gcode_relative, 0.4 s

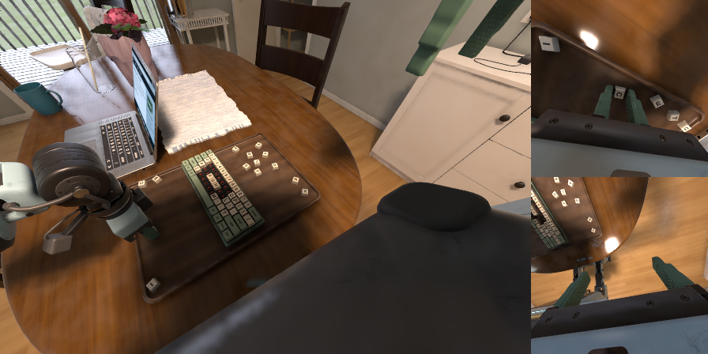R 330 -373 346, 0 0 -100, 0 -100 0, 110. L 480 128 24, -1 0 -100, 95 32 0, 25. Base. Camera 211 -36 430, 53 -29 -79, -48 -88 0

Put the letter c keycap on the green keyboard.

T2 G91 G1 X-0.2 Y-0.4 Z0.2 A0.0 B0.0 C0.0 S12.3
